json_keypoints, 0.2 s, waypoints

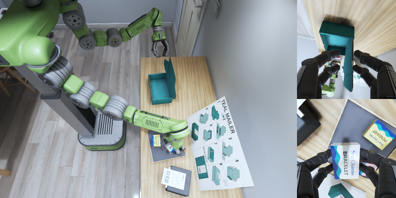R 612 -422 931, 1 0 -100, -61 79 -1, 52, tips 18 -35 146, 18 32 146, -18 33 146, -18 -35 146. L 579 172 1031, 16 -68 -71, 96 27 -5, 28, tips 18 22 146, 18 -22 146, -18 -22 146, -18 22 147. Base. Camera 475 -674 1867, 1 51 -86, 100 -2 -1
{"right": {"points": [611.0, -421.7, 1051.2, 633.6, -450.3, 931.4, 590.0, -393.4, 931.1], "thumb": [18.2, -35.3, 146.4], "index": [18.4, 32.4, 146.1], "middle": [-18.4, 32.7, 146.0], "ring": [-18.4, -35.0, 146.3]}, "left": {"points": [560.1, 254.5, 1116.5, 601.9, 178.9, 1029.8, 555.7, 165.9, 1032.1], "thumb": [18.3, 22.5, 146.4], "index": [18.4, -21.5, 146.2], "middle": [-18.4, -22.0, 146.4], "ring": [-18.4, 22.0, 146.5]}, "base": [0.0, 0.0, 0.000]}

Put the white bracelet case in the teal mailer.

{"right": {"points": [605.9, -405.3, 1072.3, 623.3, -428.6, 952.4, 589.7, -382.2, 952.2], "thumb": [18.2, -21.5, 143.4], "index": [18.4, 12.7, 141.3], "middle": [-18.4, 12.6, 141.4], "ring": [-18.4, -14.1, 141.3]}, "left": {"points": [560.6, 253.9, 1116.4, 602.6, 178.5, 1029.6, 555.8, 165.3, 1032.1], "thumb": [18.3, 23.1, 146.8], "index": [18.4, -21.6, 146.1], "ring": [-18.4, 22.0, 146.6]}, "base": [-0.1, 0.0, 0.000]}
